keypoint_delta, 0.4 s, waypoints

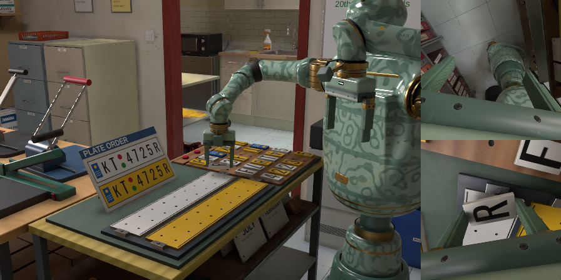R 29 553 1583, 0 100 -1, 99 0 -13, 75. L 302 272 1001, 0 100 0, -39 0 92, 110. Base. Camera 629, 0 28 96, 100 1 0

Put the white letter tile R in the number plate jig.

R499507484521500532477500467 L500500500 B500500500
